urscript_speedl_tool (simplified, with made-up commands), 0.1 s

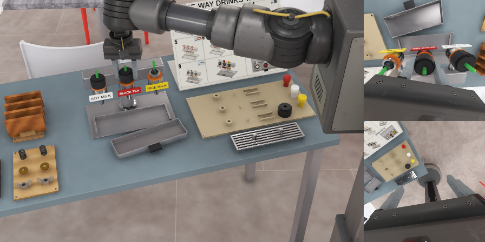R 475 684 1296, 0 100 0, 100 0 0, 110. L -201 939 1261, 0 100 0, -100 0 5, 45. Base. Camera 1131, -2 67 74, 100 3 0

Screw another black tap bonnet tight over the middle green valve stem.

right: speedl(in_tool([0.000, 0.000, 0.000, 0.00, 0.00, 0.00]), a=5)
right: rq_move(0)
left: speedl(in_tool([0.000, 0.000, 0.000, -0.03, 0.02, 2.00]), a=5)
left: rq_move(174)
set_base([0.000, 0.000, 0.00])
